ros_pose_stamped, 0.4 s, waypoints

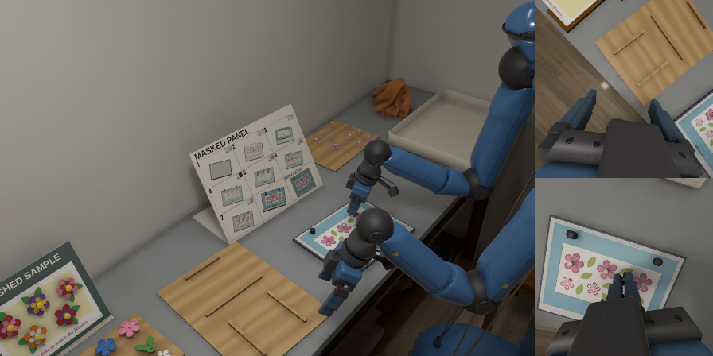R 479 -185 66, 25 -7 -97, -24 -97 0, 8. L 547 263 182, 42 2 -91, 5 -100 0, 94. Base. Camera 536 1093 1107, 13 -80 -59, -99 -12 -4
right_pose: {position: {x: 0.4788, y: -0.1848, z: 0.0663}, orientation: {x: 0.985, y: -0.117, z: 0.129, w: 0.018}}
right_gripper: {position: 0.0085}
left_pose: {position: {x: 0.5465, y: 0.2625, z: 0.1823}, orientation: {x: -0.976, y: -0.023, z: -0.216, w: 0.003}}
left_gripper: {position: 0.0940}
base: {forward: 0.0000, left: 0.0000, turn_left: 0.000}

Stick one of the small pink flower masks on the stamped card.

right_pose: {position: {x: 0.4785, y: -0.1100, z: 0.0612}, orientation: {x: 0.977, y: -0.166, z: 0.128, w: 0.022}}
right_gripper: {position: 0.0000}
left_pose: {position: {x: 0.5465, y: 0.2627, z: 0.1823}, orientation: {x: -0.976, y: -0.023, z: -0.216, w: 0.003}}
base: {forward: 0.0000, left: -0.0001, turn_left: 0.000}
